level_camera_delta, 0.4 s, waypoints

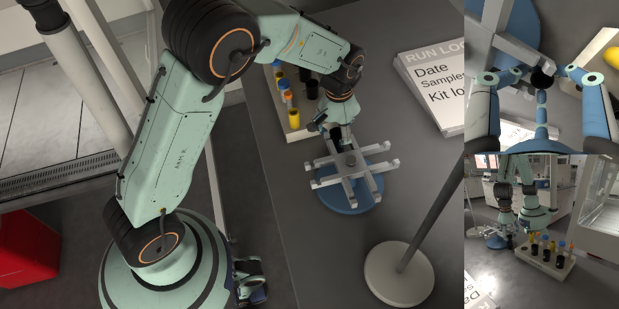R 104 782 553, 0 100 0, -19 0 98, 48, tips 0 -32 147, 28 16 147, -28 16 147. Base. Camera 874, -18 82 55, 98 22 0

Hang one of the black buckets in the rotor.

R500500500500500500485t500509500i493496500m507496500
